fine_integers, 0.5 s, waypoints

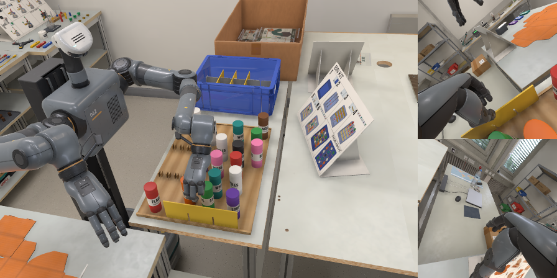R 482 -480 1227, -1 0 -100, 87 -49 -1, 96, tips 17 -13 122, 29 106 123, 6 107 125, -18 107 121. L 576 -200 1053, 0 -5 -100, -12 99 -5, 17, tips 17 -30 124, 25 -64 124, 6 -64 125, -13 -40 66. Camera 957 -864 1895, -33 70 -63, 93 36 -8
48233,-47955,122738,-27068,-15803,39,9600,1687,-1270,12194,2906,10596,12350,560,10700,12461,-1797,10679,12108,57570,-20044,105346,-1824,31353,-738,1715,1658,-3015,12373,2504,-6381,12434,560,-6378,12471,-1310,-4012,6632

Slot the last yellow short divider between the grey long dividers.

48203,-47862,122794,-27062,-15813,32,9600,1682,-1267,12195,2905,10593,12351,560,10697,12462,-1797,10676,12109,57930,-20932,102776,-1803,31301,-889,1721,1652,-2954,12372,2545,-6381,12434,560,-6382,12468,-1336,-4076,6559
